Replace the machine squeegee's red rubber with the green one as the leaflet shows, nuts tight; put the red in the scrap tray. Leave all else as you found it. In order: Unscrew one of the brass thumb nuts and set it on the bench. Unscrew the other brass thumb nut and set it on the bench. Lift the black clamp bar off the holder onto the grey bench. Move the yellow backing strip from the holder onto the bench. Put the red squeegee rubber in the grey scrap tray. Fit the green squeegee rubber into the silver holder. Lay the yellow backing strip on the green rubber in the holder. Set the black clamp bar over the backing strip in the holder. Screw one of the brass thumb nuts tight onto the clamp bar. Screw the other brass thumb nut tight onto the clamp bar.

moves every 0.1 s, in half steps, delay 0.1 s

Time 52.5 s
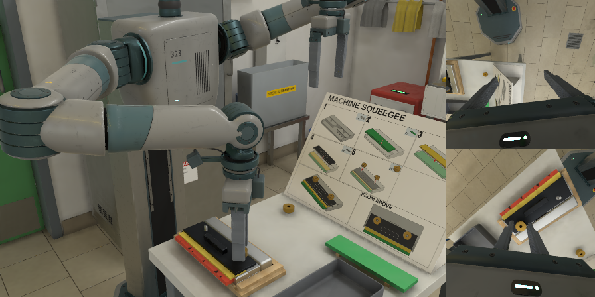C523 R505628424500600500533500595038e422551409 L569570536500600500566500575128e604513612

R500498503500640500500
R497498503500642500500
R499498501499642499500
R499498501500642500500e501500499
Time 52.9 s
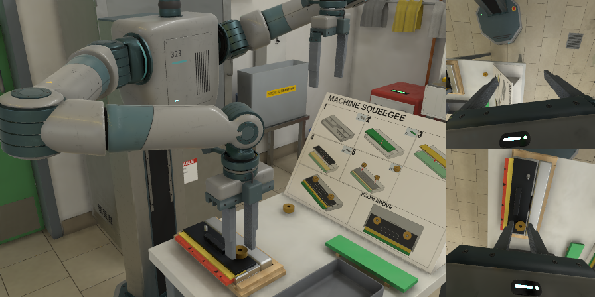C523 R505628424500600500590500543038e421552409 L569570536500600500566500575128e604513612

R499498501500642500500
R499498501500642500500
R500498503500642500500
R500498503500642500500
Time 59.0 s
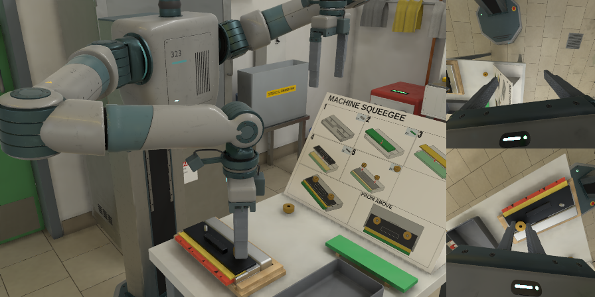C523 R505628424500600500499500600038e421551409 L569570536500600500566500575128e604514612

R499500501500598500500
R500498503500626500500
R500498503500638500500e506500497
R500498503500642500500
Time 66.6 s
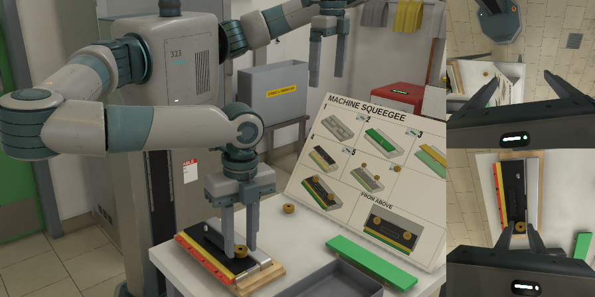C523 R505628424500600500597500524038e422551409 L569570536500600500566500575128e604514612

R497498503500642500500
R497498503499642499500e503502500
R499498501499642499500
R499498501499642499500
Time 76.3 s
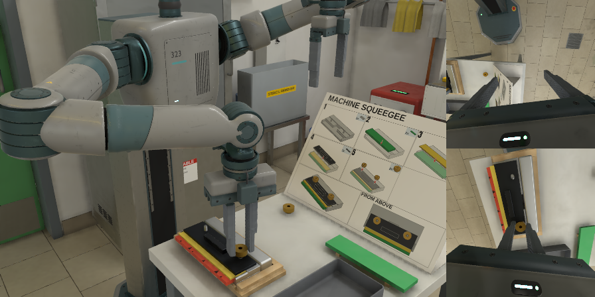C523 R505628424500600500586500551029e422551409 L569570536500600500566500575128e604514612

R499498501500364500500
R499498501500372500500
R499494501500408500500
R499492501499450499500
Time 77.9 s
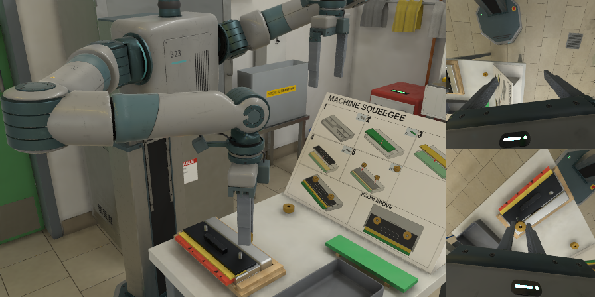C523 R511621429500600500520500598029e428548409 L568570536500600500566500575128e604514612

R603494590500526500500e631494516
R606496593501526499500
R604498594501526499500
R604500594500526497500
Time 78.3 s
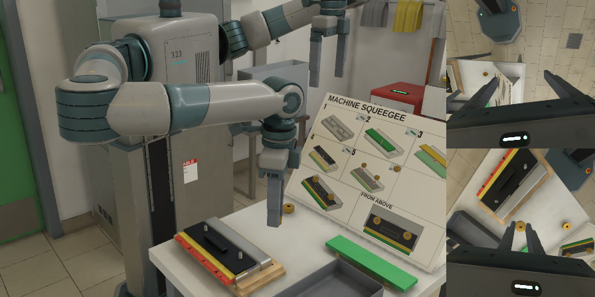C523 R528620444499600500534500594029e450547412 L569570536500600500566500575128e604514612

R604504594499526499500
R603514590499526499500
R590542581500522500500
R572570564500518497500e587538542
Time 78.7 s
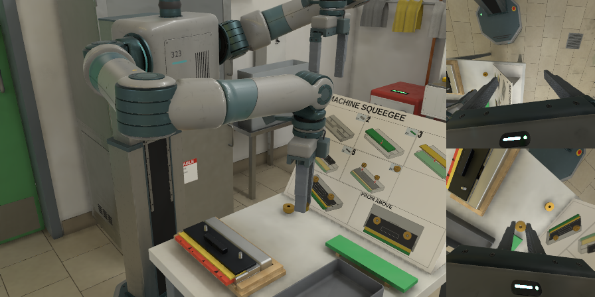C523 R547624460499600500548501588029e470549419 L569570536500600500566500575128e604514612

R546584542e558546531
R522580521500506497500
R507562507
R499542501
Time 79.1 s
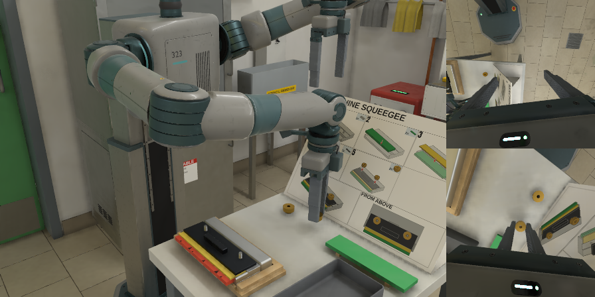C523 R551636464500600500552500586029e478556423 L569570536500600500566500575128e604514612

R497522500
R497508500
hold
hold
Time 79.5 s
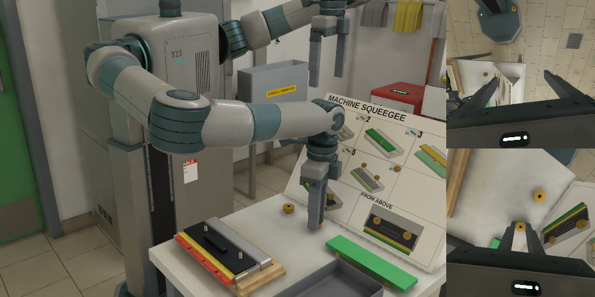C523 R551639464500600500552500586029e478557423 L569570536500600500566500575128e604514612

hold
R497498500
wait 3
R497498500500500500510
hold
hold
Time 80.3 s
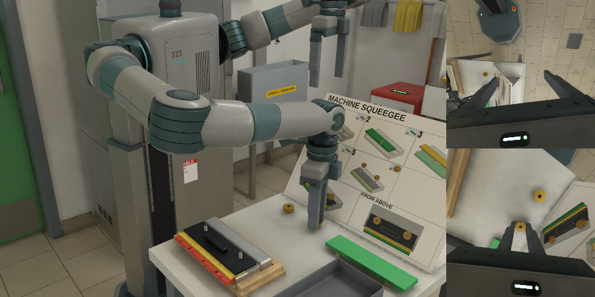C523 R551639464500600500552500586039e478557423 L569570536500600500566500575128e604514612

hold
R499492501
R499476501
R492452497
R475422490500504500500
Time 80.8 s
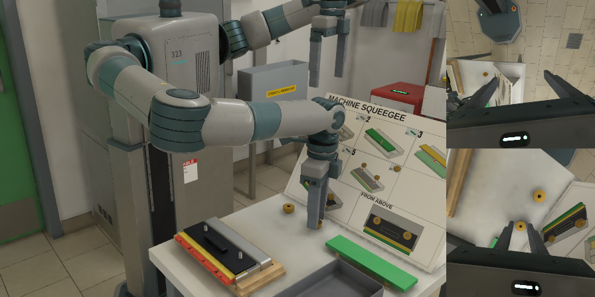C523 R551636464500600500552500586039e478556423 L569570536500600500566500575128e604514612

R450410478500508500491
R418426461500516500500
R391452448500520500500
R373478437500524500500
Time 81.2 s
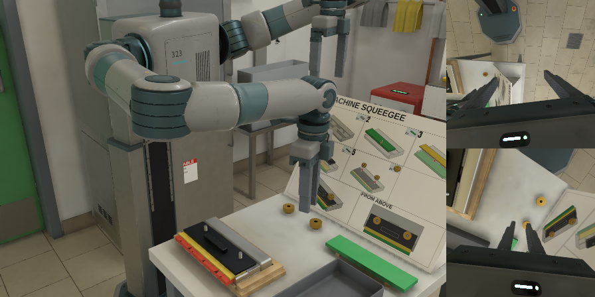C523 R541624458500600499558500582030e466549417 L569570536500600500566500575128e604514612

R369490436501524501500
R366496435501524501500e360496462
R366498435501524501500e357494470
R366500435500526500500
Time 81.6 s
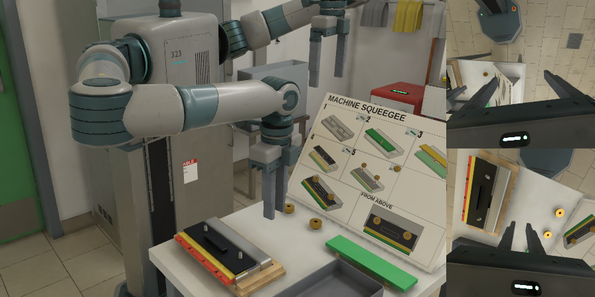C523 R516622446501600500570500572030e443548410 L569570536500600500566500575128e604514612

R370500437501524501500
R377498442500524503500
R395498450500520503500
R420498462499516501500
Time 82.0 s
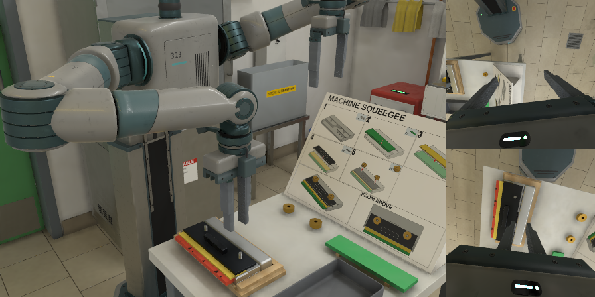C523 R499622437500600500578500563030e419548409 L569570536500600500566500575128e604514612

R446498476
R469498487
hold
hold
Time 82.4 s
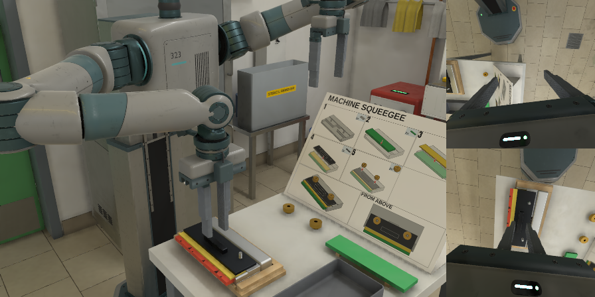C523 R492622434500600500580500560030e411549409 L569570536500600500566500575128e604514612

hold
hold
R500498503500502500500
hold
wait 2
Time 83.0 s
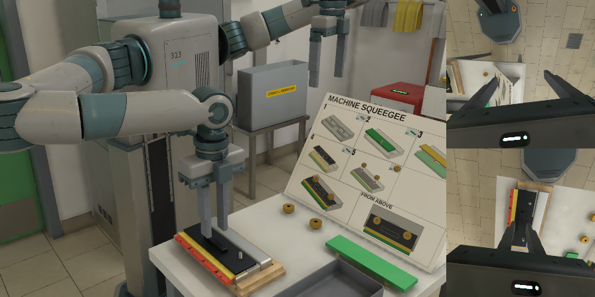C523 R492622434500600500581500559030e411549409 L569570536500600500566500575128e604514612

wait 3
R499510501500498500500
R499522501
R499534501
R499538501e507512499
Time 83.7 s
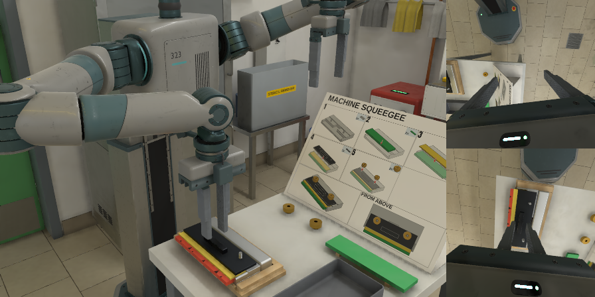C523 R492625434500600500580500560030e411550409 L569570536500600500566500575128e604514612

R500532503
R499524501
R500514503
hold
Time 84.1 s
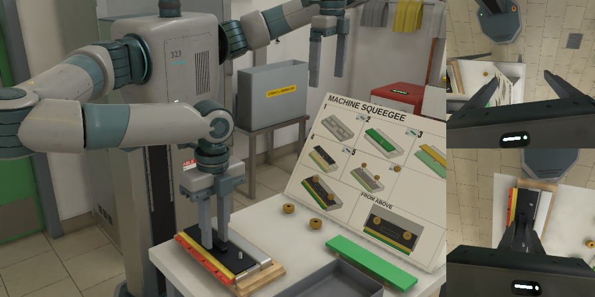C523 R492630434500600500580500560030e411552409 L569570536500600500566500575128e604514612

hold
hold
R499498501500500500470
hold
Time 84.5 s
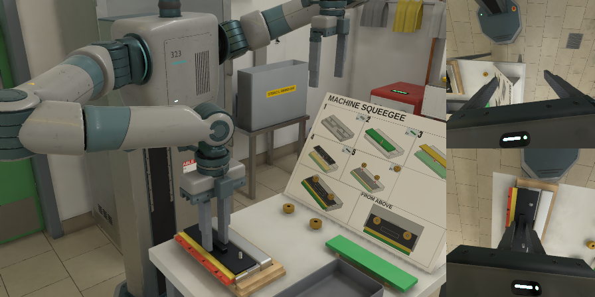C523 R492631434500600500580500560018e412552409 L569570536500600500566500575128e604514612

hold
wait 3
R499480501
R501460504
R514442512
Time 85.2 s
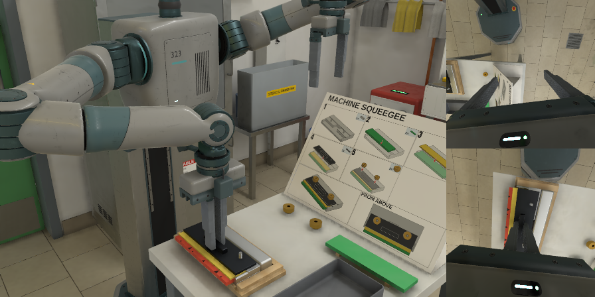C523 R492630434500600500580500560013e411551409 L569570535500600500566500575128e604514612

R530436524
R559452547
R585472566e613482497
R605490580e643488503
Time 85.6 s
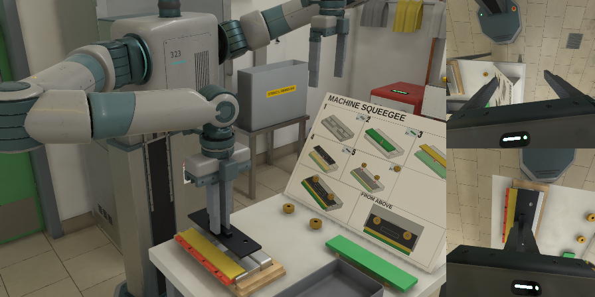C523 R498621438500600500580500560013e421547409 L568570536500600500566500575128e604514612

R613496586
R615502591
R610510589
R595540578
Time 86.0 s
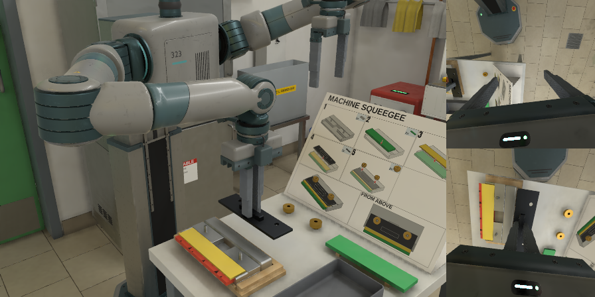C523 R517621452499600500580501560013e446547411 L569570536500600500566500575128e604514612

R579568563
R550584541e568552522
R527582521e536548513
R510564508e514538506
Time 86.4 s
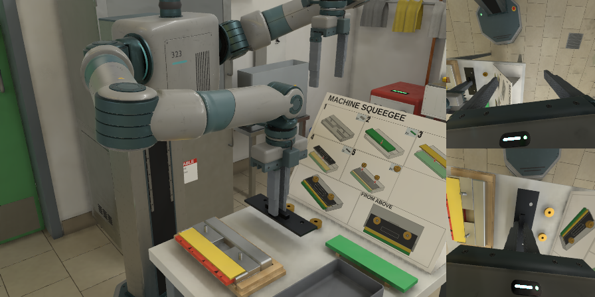C523 R530633462499600500580501560013e460554415 L569570536500600500566500575128e604514612

R500542503e506524503
R497522503
hold
hold
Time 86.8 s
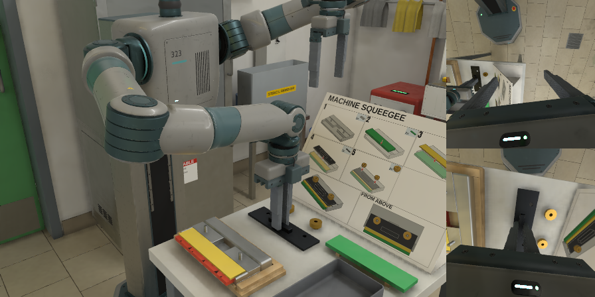C523 R530639462500600500580500560013e461557415 L569570536500600500566500575128e604514612

hold
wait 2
R497500500500500500510
hold
R497498500
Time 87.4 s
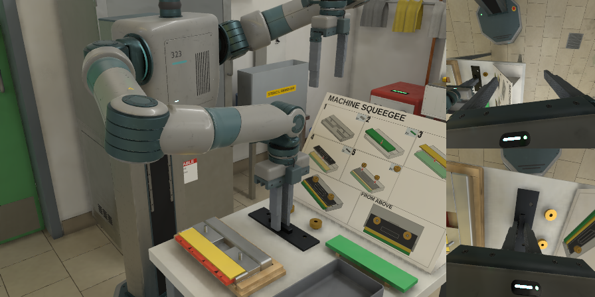C523 R530639462500600500580500560023e461557415 L569570536500600500566500575128e604514612

R497482500
R496460498
R486432491
R470414479500500500525
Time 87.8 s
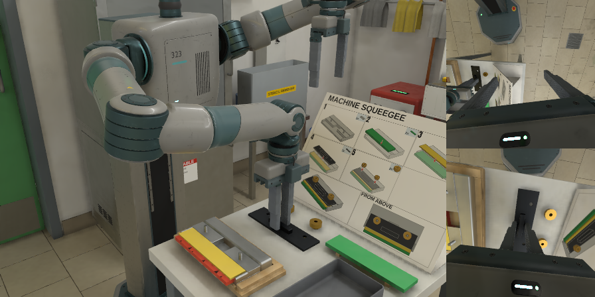C523 R530636462500600500580500560023e460554415 L569570536500600500566500575128e604514612

R440422457
R415444439
R396472424
R388488418e362494476
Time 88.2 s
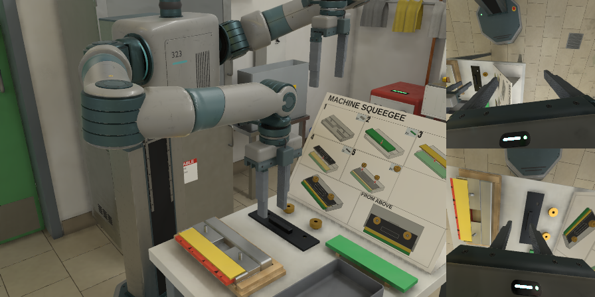C523 R520624455500600500580500560048e445549411 L569570536500600500566500575128e604514612

R385496418e355496483
R386498419e360494492
R395500426
R406496432
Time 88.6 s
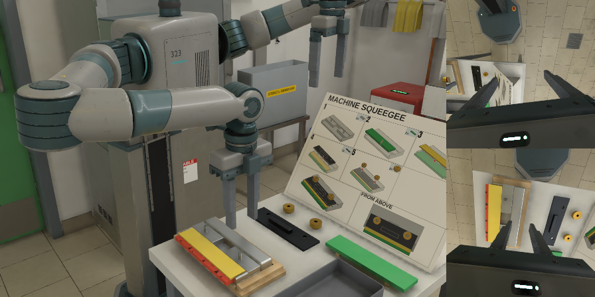C523 R502624441500600500580500560048e421548409 L569570536500600500566500575128e604514612

R425498447
R447500462
R471498480
R488498492
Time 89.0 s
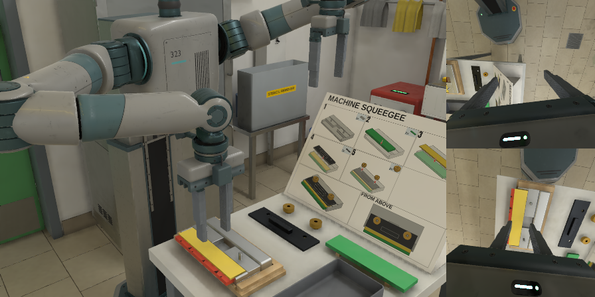C523 R490624432500600500580500560048e408549410 L568570536500600500566500575128e604514612

hold
hold
hold
hold
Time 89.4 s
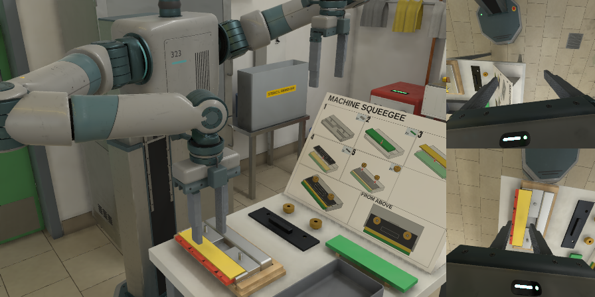C523 R489624432500600500580500560048e407549410 L569570536500600500566500575128e604514612

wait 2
R499512501
R497526503
R497542503
R498548504
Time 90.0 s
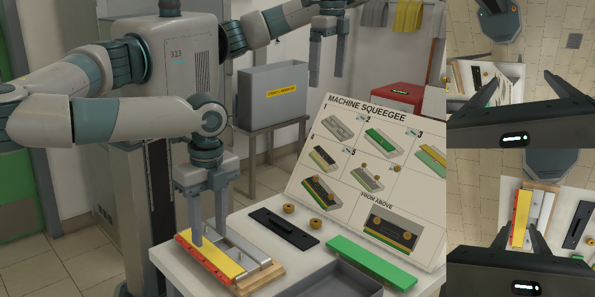C523 R489628432500600500580500560048e407550410 L569570536500600500566500575128e604514612

R499542501
R500532503
hold
hold
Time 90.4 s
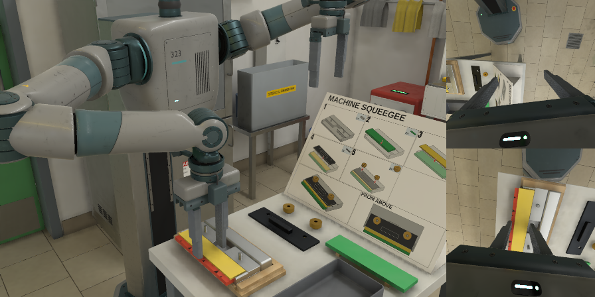C523 R489633432500600500580500560048e408553410 L569570535500600500566500575128e604514612

R499500501
hold
R499498501500500500460
R499498501500500500460
R499498501500500500463
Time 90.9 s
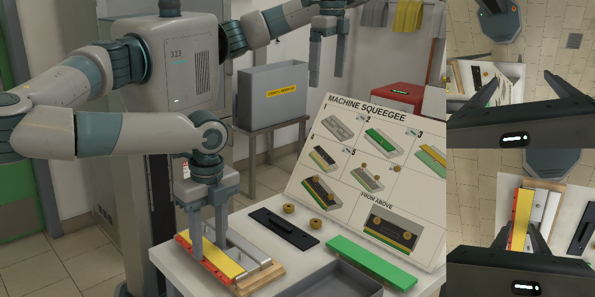C523 R489634432500600500580500560037e408553410 L569570536500600500566500575128e604514612

hold
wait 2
R500480503
R501460504
R512438511
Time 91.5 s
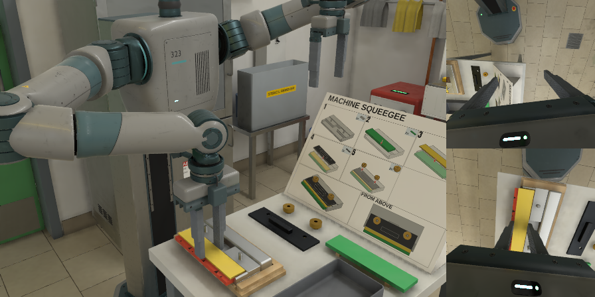C523 R489631432500600500580500560037e408553410 L569570535500600500566500575128e604514612

R526432522e534466496
R556448544e574472492
R582470563e609478493
R602492580
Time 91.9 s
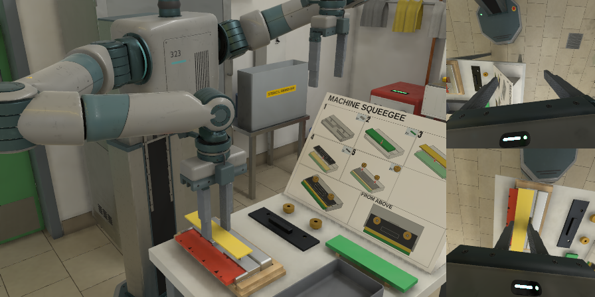C523 R496623437500600500580500560037e417548409 L568570536500600500566500575128e604514612

R609508585
R601538579
R583566568
R554584545
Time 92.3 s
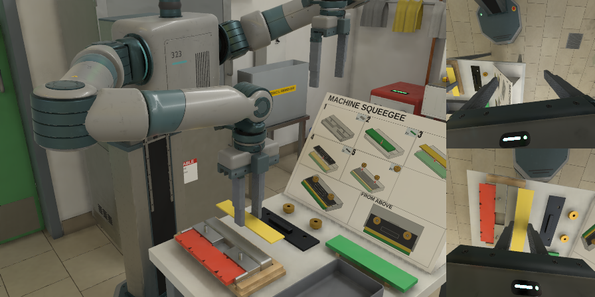C523 R513628450499600500580501560037e440550410 L569570536500600500566500575128e604514612

R528584525
R509568510
R501546504
hold
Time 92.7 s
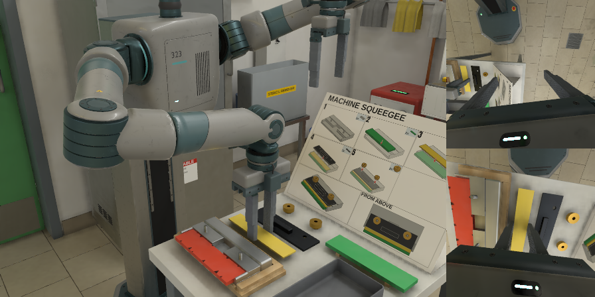C523 R517640453500600500580500560037e445558411 L569570536500600500566500575128e604514612

R499510501
hold
hold
R497500500500500500510
hold
